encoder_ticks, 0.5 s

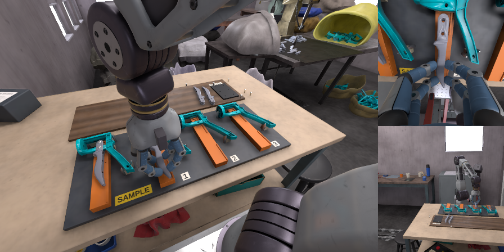R joints -33 -16 138 1 58 118, 539 144 61, -1 1 -100, 8 -100 -1, 12, tips 18 -15 146, 18 14 146, -18 13 146, -18 -12 146. Torso joints 221. Base. Head -22 42. Camera 327 159 359, 69 -27 -68, -37 -93 0
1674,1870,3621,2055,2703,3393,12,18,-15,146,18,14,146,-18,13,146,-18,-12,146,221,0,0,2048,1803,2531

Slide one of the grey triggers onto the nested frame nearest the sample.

1686,1897,3633,2050,2661,3390,0,18,-6,143,18,1,141,-18,1,141,-18,1,141,221,0,0,2048,1803,2532
